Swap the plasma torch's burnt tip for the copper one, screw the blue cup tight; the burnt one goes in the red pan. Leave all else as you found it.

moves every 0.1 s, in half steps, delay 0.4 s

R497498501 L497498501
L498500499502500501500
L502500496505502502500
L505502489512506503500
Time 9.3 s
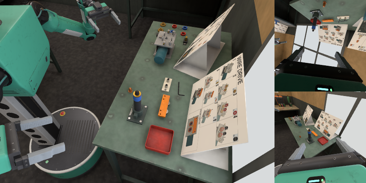C552 R450606298579536549559472424110e372670252 L468618437558530424578505562110e412679524

L506502481517510506500
L510504474523512508500
L514504469528514511500
L516506465530514511500
L516506461532514512500
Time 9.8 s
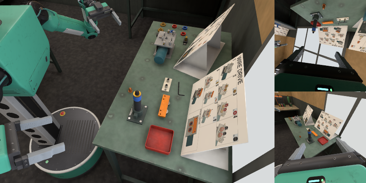C552 R450606298579536549559472424110e372670252 L469619435555536425580503560110e415676524

L520506456529514513500
L523506449529514513500
L526508444529516513500
L527508442530516511496
L528508438530514511500e561426449
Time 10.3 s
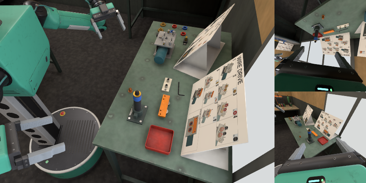C552 R450606298579536549559472424110e372670252 L474621426541561432587497549110e434661521

L528508434530514511500e555410457
L528510434530514511500e549412450
L529512432528514511496e544414437
L529514427528514511500e539412434
L528516425528514511500e534414425
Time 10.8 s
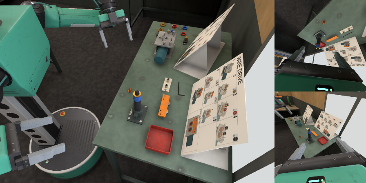C552 R450606298579536549559472424110e372670252 L482624409523582448594496535106e453644506

L529518423528514511500e530420410
L527520422528516511494e522422398
L527522422527516508500e515434395
L527524422526516505496e507442389
L524524428521514503500e501456393
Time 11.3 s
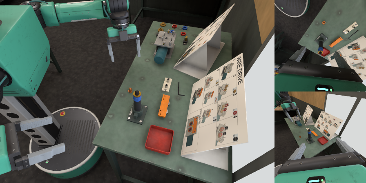C552 R450606298579536549559472424110e372670252 L490628389507595471598499521102e465620488

L521526439518514499500
L516520455512512497500
L511514472506508496500
L505506489
L501500498498502499497
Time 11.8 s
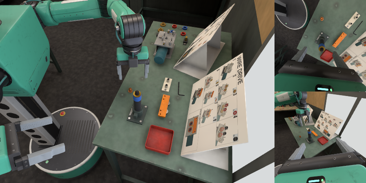C552 R450606298579536549559473424110e372670253 L498635369498600495600502508092e468602459

L497498501498500499497
hold
L497498501500500500500
hold
hold
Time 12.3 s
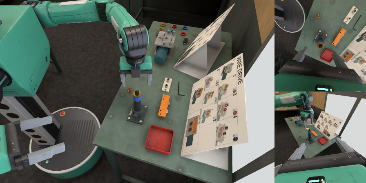C552 R450606298579536549559472424110e372669252 L501638363500600500600500502089e467601449

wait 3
L496496505
hold
hold
L497500501500500500496
L497508501
L499518502500500500486
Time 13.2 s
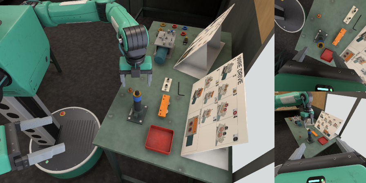C552 R450606298579536549559472424110e372669252 L500638363500600500600500502089e467601449

L500536504
L501552503498500499485
L501562503
L499560502501500498495
L497554503
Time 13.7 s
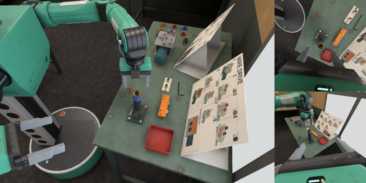C552 R450606298579536549559472424110e372670252 L500640363500600500600500502072e468602449

L497540501
L498526504
L498512504
L498504504
L497500501
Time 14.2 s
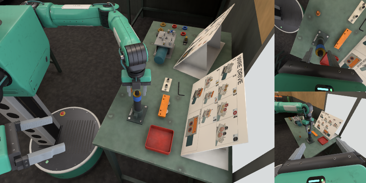C552 R450606298579536549559472424110e372669252 L501655363500600500600500502052e468610450

L497498501500500500460
L497498501500500500460
L498498504500500500460
L497498503500500500465
hold
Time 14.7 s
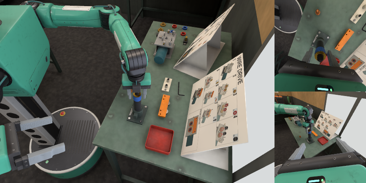C552 R450606298579536549559472424110e372669252 L501659364500600500600500502052e468613451

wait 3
L497498503498456499500
L497498503497412501500
L497498503497394501500
L497498503498392499500
L498498504497394501500
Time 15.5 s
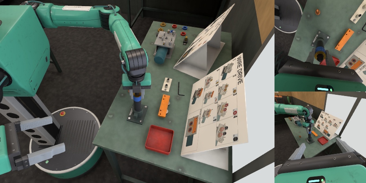C552 R450606298579536549559472424110e372670252 L501659364500600500600500506034e468613451

L498498504497394501500
L498498504498394499500
L500498504498394499500
L500498504498394499500
L500498504498394499500e501510498
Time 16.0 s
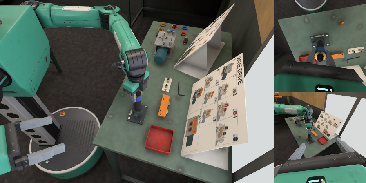C552 R450606298579536549559472424110e372669252 L501659363500600500551500586034e468613450

L499498506498394499500
L499498506498394499500
L499498506498394499500
L499498506498394499500
L499498508498394499500
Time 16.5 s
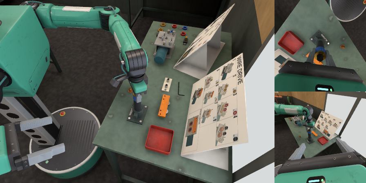C552 R450606298579536549559472424110e372669252 L501659363500600501457499590034e468614450

L499498508498400499500
L499498508498436499500
hold
hold
hold
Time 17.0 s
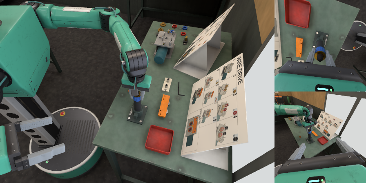C552 R450606298579536549559473424110e372669252 L501659363500600501401500514034e468614450

L497498503500500500500
hold
hold
hold
L497498501
hold
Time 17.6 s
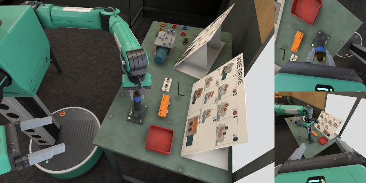C552 R450606298579536549559472424110e373669252 L501659363500600500400500495034e468615450

hold
hold
L497498501500500500510
L497498501500500500509
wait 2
L498498504498510499500
L497498507498550499500
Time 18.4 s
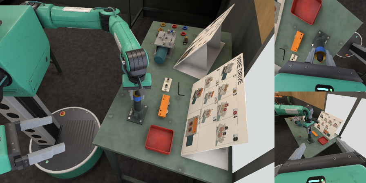C552 R450606298579536549559472424110e372670252 L501659363500600501400500495044e468615449

L498498510499590497500
L499496506501606498500
L498496504500610500500
L497498501500610500500
L497498501501610498500
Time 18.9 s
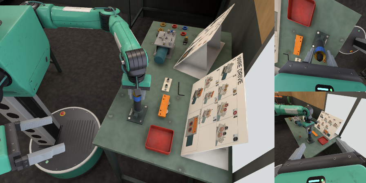C552 R450606298579536549559472424110e372669252 L501659363500600500402500521043e468615450

L497498501501610498500
L497498501501610498500
L498498504500608500500
L498498504500608500500
L499498502500610500500
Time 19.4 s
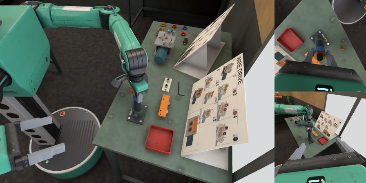C552 R450606298579536549559472424110e372670252 L501659363500600500467500595043e468613450

L497498501500610500500
L497498501501610498500
L497498501499610497500
L497498503500610500500
L498498504500610500500
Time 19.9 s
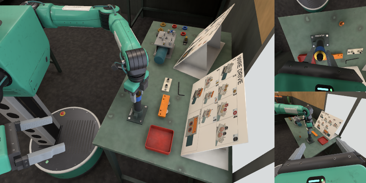C552 R450606298579536549559472424110e372669252 L501659363500600500564500577043e468612450

L499498502500608500500
L499498502501608498500
L497498501501610498500
L497498503500610500500
L497498503500610500500
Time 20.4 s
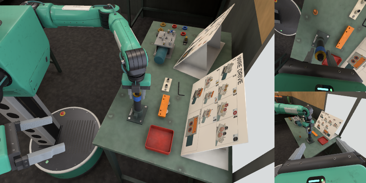C552 R450606298579536549559472424110e372669252 L501659363500600500599500484043e468612451

L499498502500610500500
L499498502501610498500
L497498501501610498500
L497496501500610500500e500508491
Re500500500 L497496501500598500500
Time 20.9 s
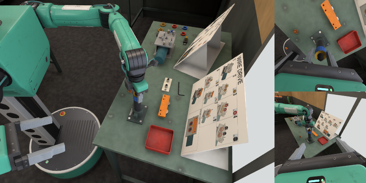C552 R450606298579536549559472424110e372669252 L501659363500600500537500407043e468611451

L498498504500558500500
L498498504501520498500
hold
L497498501500500500460
L497498501500498500460
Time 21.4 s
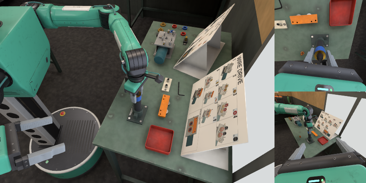C552 R450605298579536549559473424110e373670252 L501659363500600500445500416043e468612450

L497498501500498500465
L497498501500500500500
L497498501500490500500
L497498501500450500500
L497498501500410500500
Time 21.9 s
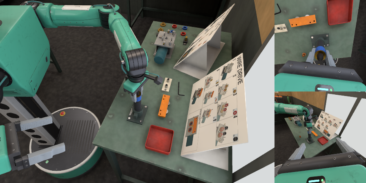C552 R450606298579536549559472424110e372670252 L501659363500600500443500418034e468611450

L497498501497394501500
L497498501497390501500
L497498501497390501500e501510494
L497498501497390501500
L497498501497390501500
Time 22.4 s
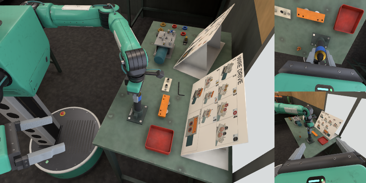C552 R450606298579536549559472424110e372670252 L501659363500600500485500401034e468611450

L497498501497390501500
L497498501497390501500
L497498501498390499500
L497498501498390499500
L497498503498390499500
